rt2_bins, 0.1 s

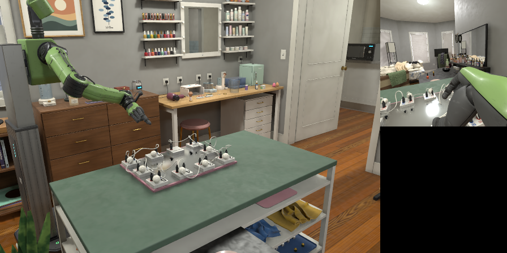R 310 -644 1011, 31 -65 -69, -64 -68 35, 26, tips 15 18 124, 15 75 125, 6 44 74, -10 40 66. Base. Camera -446 -1850 1415, 62 73 -29, 76 -65 -2

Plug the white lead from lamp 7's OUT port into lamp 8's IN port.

0 127 134 136 122 136 136 187 128 128 128 128 128 128 128 128 128 128 128 128 128 128 128
